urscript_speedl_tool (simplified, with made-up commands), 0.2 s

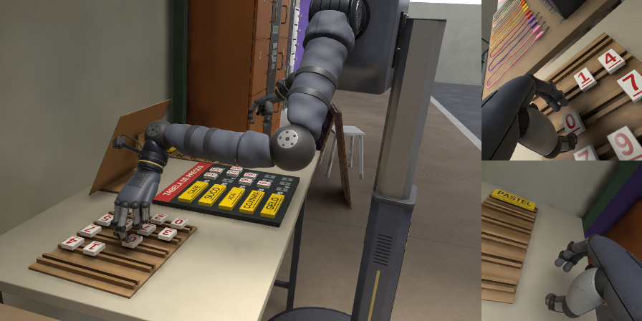R 93 365 1591, -20 97 -14, -85 -10 52, 43, tips 15 18 125, 24 75 126, 6 76 125, -10 40 66, -22 39 59. L -219 443 793, 0 100 0, 33 0 94, 42, tips 15 -18 124, 24 -75 126, 6 -75 125, -10 -40 66, -22 -39 59. Base. Camera 1344, 2 32 95, 100 -6 0

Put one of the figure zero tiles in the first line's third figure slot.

right: speedl(in_tool([0.000, 0.000, 0.000, 0.00, 0.00, 0.00]), a=5)
right: rq_move(142)
right: set_thumb([0.000, 0.000, 0.000])
right: set_index([0.000, 0.000, 0.000])
right: set_middle([0.000, 0.000, 0.000])
right: set_ring([0.000, 0.000, 0.000])
right: set_little([0.000, 0.000, 0.000])
left: speedl(in_tool([-0.001, -0.010, 0.074, 0.00, 0.00, -0.05]), a=5)
left: rq_move(146)
left: set_thumb([0.000, 0.000, 0.000])
left: set_index([0.000, 0.000, 0.000])
left: set_middle([0.000, 0.000, 0.000])
left: set_ring([0.000, 0.000, 0.000])
left: set_little([0.000, 0.000, 0.000])
set_base([0.000, 0.000, 0.00])
